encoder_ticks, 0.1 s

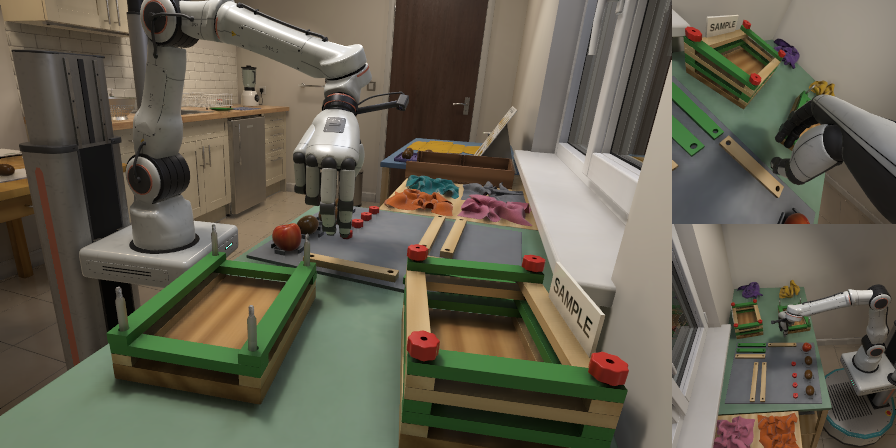R joints 10 7 101 -63 81 69, 564 -218 113, 0 0 -100, 3 -100 0, 29, tips 21 41 176, 33 92 178, 9 92 178, -14 57 94, -30 55 85. Torso joints 348. Base. Camera 689 -908 347, -18 93 -32, 98 20 4
2162,2128,3197,1335,2970,2832,29,21,41,176,33,92,178,9,92,178,-14,57,94,-30,55,85,348,0,0,2048

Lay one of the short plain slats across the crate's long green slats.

2136,2192,3160,1320,3029,2918,29,21,42,176,33,92,178,9,92,177,-14,57,94,-31,55,85,348,0,0,2048
